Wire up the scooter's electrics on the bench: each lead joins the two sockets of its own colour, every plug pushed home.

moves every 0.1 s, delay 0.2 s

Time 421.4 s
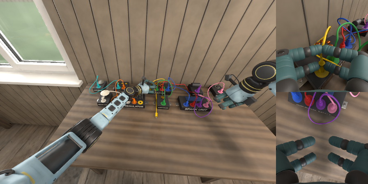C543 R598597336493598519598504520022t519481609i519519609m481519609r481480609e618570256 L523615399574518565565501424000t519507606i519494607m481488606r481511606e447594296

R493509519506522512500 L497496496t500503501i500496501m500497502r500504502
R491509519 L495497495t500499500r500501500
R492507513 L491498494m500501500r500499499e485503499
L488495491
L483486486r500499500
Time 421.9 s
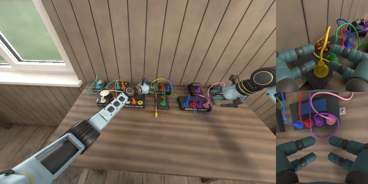C543 R595601344484593533596523483022t519481609i519519609m481519609r481480609e617574254 L522614398574518565566501424024t519520609i519480609m481480609r481521610e445596295

L480474481499500500500e457499499
L477459477497500502500e455496498
L475447475494500505500
L466444474490499508500
L455450472486497511500
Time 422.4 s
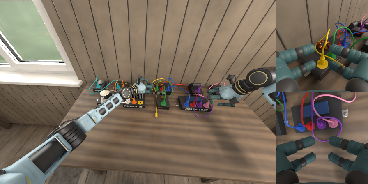C543 R595601345484593533596523483022t519481609i519519609m481519609r481480609e617574255 L516607392574519565566501425022t519519609i519481609m481481609r481520609e430596294

L443465472482496513500
L436481472479496515500
L432494472476495517500e459473496
L431500472475494518500e463472496
L431503472475493518500e467472495
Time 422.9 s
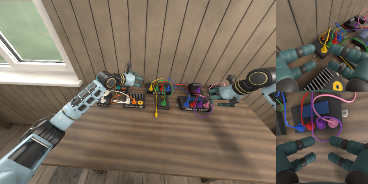C543 R595602345484593533596523483022t519481609i519519609m481519609r481480609e617574255 L496590380566544561569495428022t519519609i519481609m481481609r481519609e412591292

L430503473475492519500
L430503473476491519500
L429503472476490519500
L428503471478490519500
L427503470479490519500
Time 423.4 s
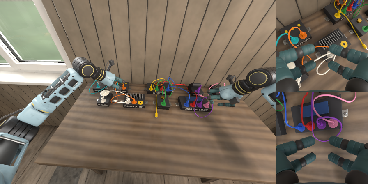C543 R595602345484593533596523483022t519481609i519519609m481519609r481480609e617574255 L466592368544577545579491439022t519519609i519481609m481481609r481519609e397579289

L426503469481490518500
L424502468483491517500
L426501469486492513500
L431501471490494509500
L444500476494496505500
